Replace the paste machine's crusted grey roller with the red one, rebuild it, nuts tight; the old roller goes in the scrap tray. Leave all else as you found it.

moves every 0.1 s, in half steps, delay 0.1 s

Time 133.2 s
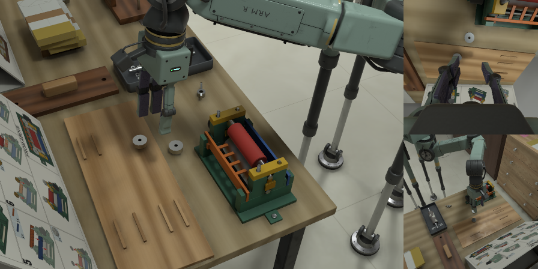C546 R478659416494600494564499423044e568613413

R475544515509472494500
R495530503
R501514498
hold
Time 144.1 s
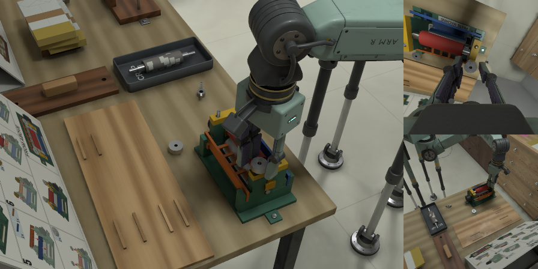C546 R525653385500600500582500442035e611605411

R500500500500392500500e499504498
R500500500500390500500
R500502500500390500500e498498501
R500500500500392500500e499502498
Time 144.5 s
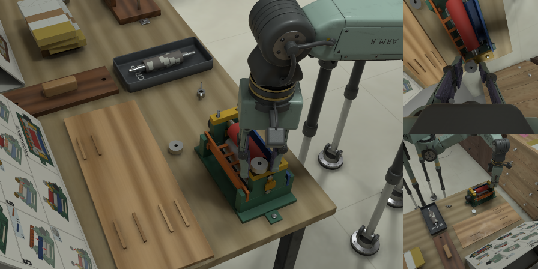C546 R525653385500600500598500520035e611605411

R500500500500392500500e500500500
R500500500500390500500e499504498
R500500500500390500500
R500500500500400500485
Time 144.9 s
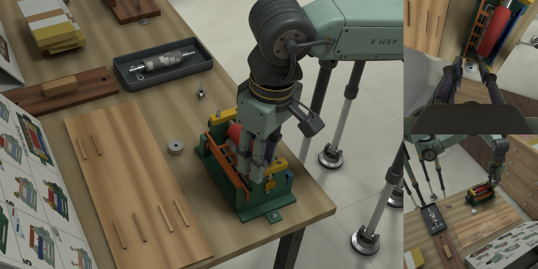C546 R525653385500600500552500585035e611605411

R500498500500446500500
R501498502500500500500
R500502500500552500500
R500502500500590500500e498532486
